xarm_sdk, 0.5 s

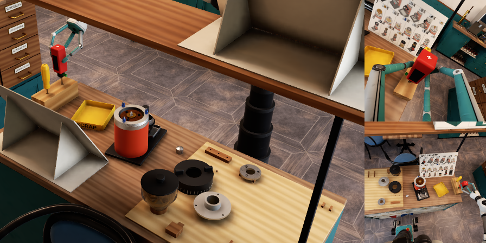R 451 -706 1024, 84 7 -54, 6 -100 -3, 27, tips 0 -39 197, 5 10 194, -4 9 194. Base. Camera 1653 625 1991, -70 -42 -58, -55 83 6
arm.set_servo_cartesian([451.2, -705.9, 1023.8, -177.1, -57.5, 1.0])
arm.set_gripper_position(132)
arm.move_thumb(0.0, -39.0, 197.2)
arm.move_index(5.0, 9.5, 193.6)
arm.move_middle(-4.2, 9.2, 193.5)
base.move(0.0, 0.0, 0.0)

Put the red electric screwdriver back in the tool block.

arm.set_servo_cartesian([450.8, -705.9, 1016.4, -177.1, -57.3, 1.0])
arm.set_gripper_position(137)
arm.move_thumb(0.0, 12.3, 181.3)
arm.move_index(-9.1, -22.2, 179.7)
arm.move_middle(10.7, -22.5, 179.6)
base.move(0.0, -0.2, 0.0)
